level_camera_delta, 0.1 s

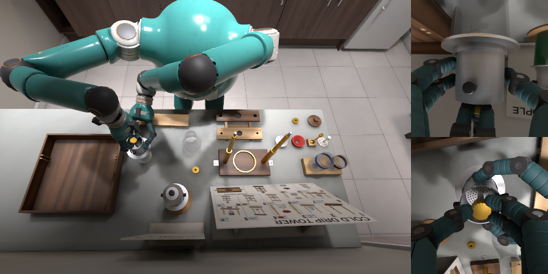R -245 641 274, -1 100 -1, 10 1 99, 15, tips 0 -16 144, 12 14 146, -12 17 146. L -244 687 282, -20 49 -85, 97 0 -23, 51, tips 0 35 146, 12 -33 146, -12 -33 146. Base. Camera 812, 2 91 41, 100 -2 0

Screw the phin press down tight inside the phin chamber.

R499500500499554500486t500515493i500487495m500487495 L500500501500500500485t500476494i500519495m500518495
